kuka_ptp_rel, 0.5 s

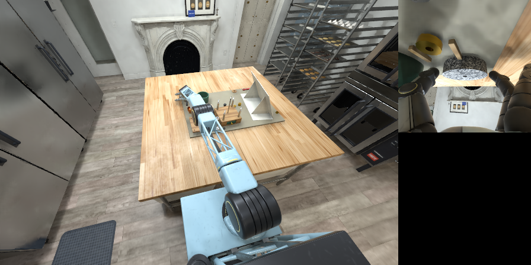R joints -5 87 1 24 -26 30 -53, 1188 42 942, 67 -15 -73, 24 97 2, 116, tips 0 -71 176, 30 125 157, 0 68 178, -30 123 158. Torso joints 647. Base. Camera 15 186 1793, 62 -14 -77, -22 -98 0

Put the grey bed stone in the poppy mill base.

GRIP(89.0)
SET_thumb({thumb_x 0.0, thumb_y 11.7, thumb_z -0.1})
SET_middle({middle_x 0.0, middle_y -13.7, middle_z 0.0})
SET_ring({ring_x 0.0, ring_y -0.9, ring_z 0.9})
